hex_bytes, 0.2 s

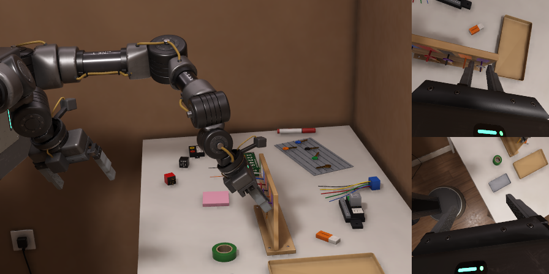R -276 595 1260, 31 86 41, 95 -24 -22, 110. L 107 793 1491, 56 83 4, 7 0 -100, 28. Base. Camera 930, -2 38 93, 100 5 0

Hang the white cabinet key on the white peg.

8008008008008008000007FA7FB7FF7EB7ED7F5D99800800800
